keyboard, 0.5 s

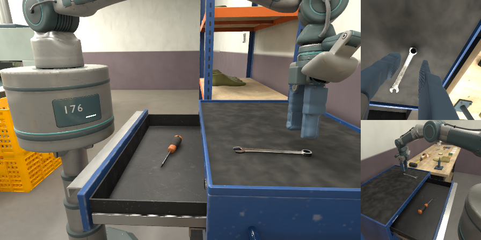R 269 170 435, -1 99 -14, 2 -14 -99, 42. Camera 1194, 0 31 95, 100 1 0

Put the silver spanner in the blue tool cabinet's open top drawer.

> d5 f2 s6 k1 e1 l1
